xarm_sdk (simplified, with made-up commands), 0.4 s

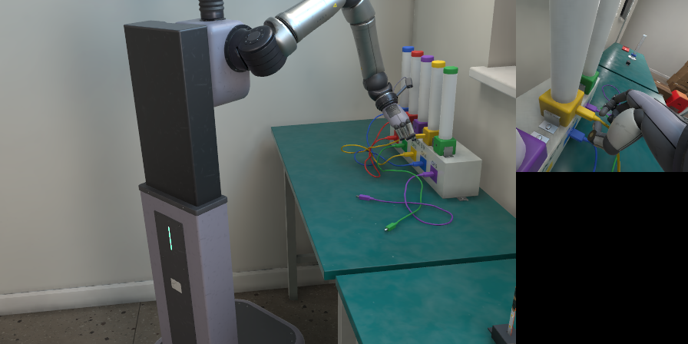R 431 -382 122, 32 -33 -89, -72 -70 0, 5, tips 15 27 90, 15 52 92, 5 37 61, -8 34 54. Base. Camera -905 -1134 653, 64 67 -38, 70 -71 -5
arm.set_servo_cartesian([430.8, -382.4, 121.8, 180.0, -27.1, -45.7])
arm.set_gripper_position(55)
arm.move_thumb(14.8, 26.7, 90.3)
arm.move_index(15.5, 52.1, 91.6)
arm.move_middle(5.2, 36.9, 60.6)
arm.move_ring(-8.1, 34.0, 54.1)
base.move(0.0, 0.0, 0.0)

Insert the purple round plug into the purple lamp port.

arm.set_servo_cartesian([428.2, -379.7, 128.4, 179.9, -27.0, -45.7])
arm.set_gripper_position(217)
arm.move_thumb(13.8, 13.2, 91.4)
arm.move_index(13.7, 66.0, 91.7)
arm.move_middle(5.1, 36.4, 62.1)
arm.move_ring(-8.2, 34.1, 54.7)
base.move(-0.2, 0.2, 0.0)
